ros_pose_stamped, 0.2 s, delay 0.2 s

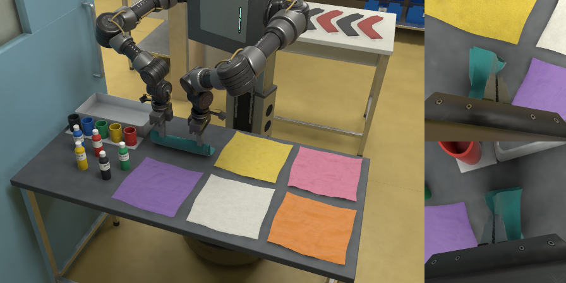R 421 -78 75, 0 0 -100, -96 -28 0, 2. L 374 77 75, 0 0 -100, 96 29 0, 2. Base. Camera 1478 931 1142, -64 -47 -61, -59 80 1
right_pose: {position: {x: 0.4211, y: -0.0782, z: 0.0751}, orientation: {x: 0.801, y: -0.599, z: -0.001, w: 0.001}}
right_gripper: {position: 0.0019}
left_pose: {position: {x: 0.3744, y: 0.0767, z: 0.0747}, orientation: {x: -0.597, y: -0.803, z: -0.001, w: 0.000}}
left_gripper: {position: 0.0020}
base: {forward: 0.0000, left: 0.0000, turn_left: 0.000}

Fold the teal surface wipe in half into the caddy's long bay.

right_pose: {position: {x: 0.4421, y: -0.0723, z: 0.0517}, orientation: {x: 0.801, y: -0.599, z: -0.001, w: 0.001}}
right_gripper: {position: 0.0000}
left_pose: {position: {x: 0.3958, y: 0.0831, z: 0.0509}, orientation: {x: -0.597, y: -0.803, z: -0.001, w: -0.001}}
left_gripper: {position: 0.0000}
